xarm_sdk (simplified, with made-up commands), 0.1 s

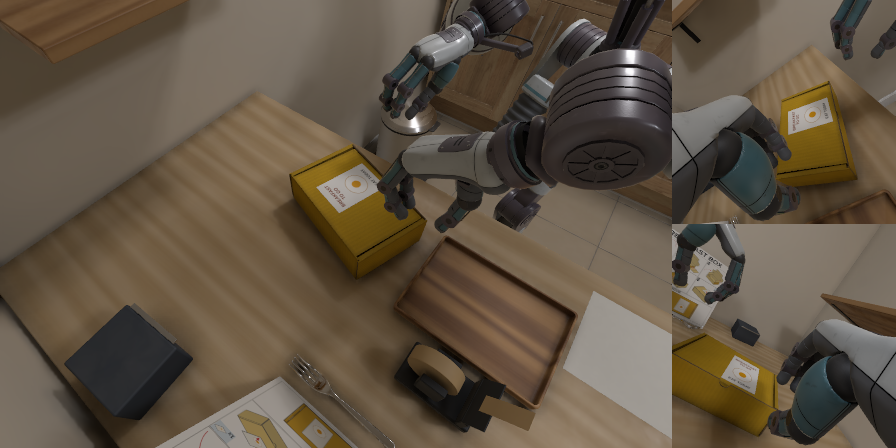R 500 -52 936, 53 1 -85, 85 3 53, 37, tips 21 30 153, 30 87 155, 6 87 155. L 642 182 969, 3 4 -100, -42 91 2, 37, tips 21 -30 153, 30 -87 155, 6 -87 154. Base. Camera 901 369 1381, -28 -48 -84, -86 50 0
right.set_servo_cartesian([500.1, -52.1, 935.9, 148.0, 0.1, 91.8])
right.set_gripper_position(264)
right.move_thumb(20.9, 29.6, 153.4)
right.move_index(30.1, 87.0, 154.8)
right.move_middle(5.7, 86.9, 154.6)
left.set_servo_cartesian([641.9, 181.7, 969.4, 178.8, 2.7, -155.4])
left.set_gripper_position(265)
left.move_thumb(21.1, -29.7, 153.5)
left.move_index(30.2, -87.4, 155.1)
left.move_middle(5.8, -87.0, 154.4)
base.move(0.0, 0.0, 0.0)

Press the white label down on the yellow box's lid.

right.set_servo_cartesian([501.7, -53.5, 935.5, 148.0, 0.1, 91.7])
right.set_gripper_position(268)
right.move_thumb(21.0, 29.3, 153.5)
right.move_middle(5.4, 87.2, 154.6)
left.set_servo_cartesian([643.7, 179.6, 968.8, 178.2, 2.8, -155.3])
left.set_gripper_position(267)
left.move_thumb(21.3, -29.8, 153.5)
left.move_index(30.2, -87.8, 155.2)
left.move_middle(5.8, -87.1, 154.4)
base.move(0.1, 0.1, 0.0)
